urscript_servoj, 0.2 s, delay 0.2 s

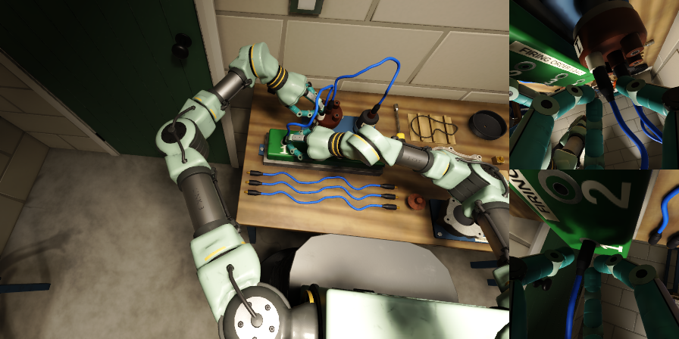R joints 62 13 -75 106 -152 69 103, 489 164 107, 31 68 -66, -86 50 11, 15, tips 0 -31 145, 8 4 147, -6 2 145. L joints 77 36 -77 71 -79 82 2, 586 99 150, -6 -77 -63, 100 -2 -7, 18, tips 0 34 146, 8 -4 147, -7 -4 147. Torso joints 395. Base. Camera 111 225 796, 38 5 -93, 11 -99 -1
servoj([1.0905, 0.2222, -1.3098, 1.8487, -2.6507, 1.2084, 1.8005]) # right
rq_move(228) # right
set_thumb([0.000, -0.031, 0.145]) # right
set_index([0.008, 0.004, 0.147]) # right
set_middle([-0.006, 0.002, 0.145]) # right
servoj([1.3352, 0.6282, -1.3369, 1.2358, -1.3766, 1.4227, 0.0380]) # left
rq_move(224) # left
set_thumb([0.000, 0.034, 0.146]) # left
set_index([0.008, -0.004, 0.147]) # left
set_middle([-0.007, -0.004, 0.147]) # left
set_torso([0.395])
set_base([0.000, 0.000, 0.0000])

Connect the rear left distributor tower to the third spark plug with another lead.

servoj([1.2947, 0.3503, -1.3448, 2.0275, -2.4475, 1.4139, 1.7356]) # right
rq_move(225) # right
set_thumb([0.000, -0.033, 0.146]) # right
set_index([0.006, 0.004, 0.147]) # right
set_middle([-0.007, 0.004, 0.146]) # right
servoj([1.4819, 0.7381, -1.3775, 1.1746, -1.3910, 1.6655, -0.1058]) # left
rq_move(225) # left
set_index([0.007, -0.004, 0.146]) # left
set_middle([-0.006, -0.003, 0.147]) # left
